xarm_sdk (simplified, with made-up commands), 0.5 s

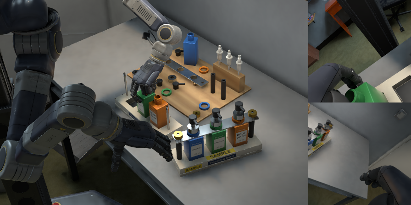R 271 -522 384, 0 0 -100, 98 20 0, 96, tips 15 -12 123, 21 106 124, 4 106 125, -13 107 122, -28 104 102. L 364 49 114, 0 1 -100, 90 44 1, 44, tips 15 -16 125, 24 -75 125, 7 -75 125, -10 -43 56, -22 -42 51. Base. Camera 212 -1287 1160, 10 77 -63, 98 -19 -7
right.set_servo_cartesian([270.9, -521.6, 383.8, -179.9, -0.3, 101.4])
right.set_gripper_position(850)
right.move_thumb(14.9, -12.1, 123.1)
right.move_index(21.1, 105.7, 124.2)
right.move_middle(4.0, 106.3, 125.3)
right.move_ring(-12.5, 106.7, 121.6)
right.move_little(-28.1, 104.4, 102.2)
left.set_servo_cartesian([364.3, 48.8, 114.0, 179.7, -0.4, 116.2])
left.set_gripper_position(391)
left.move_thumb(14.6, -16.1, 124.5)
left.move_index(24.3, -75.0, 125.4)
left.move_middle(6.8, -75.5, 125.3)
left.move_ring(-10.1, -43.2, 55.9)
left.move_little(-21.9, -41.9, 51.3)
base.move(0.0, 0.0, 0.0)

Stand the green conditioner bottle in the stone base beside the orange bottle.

right.set_servo_cartesian([270.9, -521.7, 383.7, -179.9, -0.2, 101.4])
left.set_servo_cartesian([364.5, 49.7, 114.6, 179.7, -0.4, 116.7])
left.set_gripper_position(424)
left.move_thumb(14.7, -13.5, 124.5)
left.move_index(24.7, -77.4, 125.4)
left.move_middle(6.5, -77.7, 125.3)
left.move_ring(-10.4, -42.7, 56.0)
left.move_little(-21.3, -41.4, 51.6)
base.move(-0.1, 0.0, 0.0)
